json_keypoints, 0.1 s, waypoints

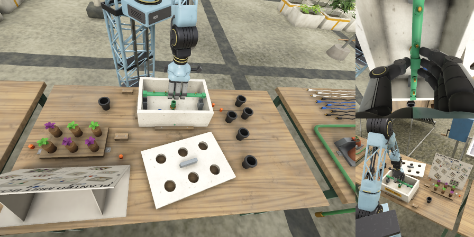R 534 -282 131, 3 -4 -100, 69 -72 5, 19, tips 0 -21 175, 30 18 177, 0 22 178, -30 18 177. Camera 859 -771 716, -30 51 -81, 77 63 12
{"arm": {"points": [530.5, -277.7, 251.1, 520.6, -268.2, 130.3, 547.7, -296.3, 132.2], "thumb": [0.0, -20.8, 174.5], "index": [30.3, 18.2, 176.6], "middle": [0.0, 21.5, 177.7], "ring": [-30.3, 18.5, 176.7]}}

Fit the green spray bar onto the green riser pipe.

{"arm": {"points": [530.4, -277.6, 229.1, 524.5, -271.6, 108.7, 542.2, -289.2, 109.6], "thumb": [0.0, -2.4, 167.3], "index": [30.3, 8.6, 172.9], "middle": [0.0, 7.2, 172.7], "ring": [-30.3, 9.0, 173.5]}}
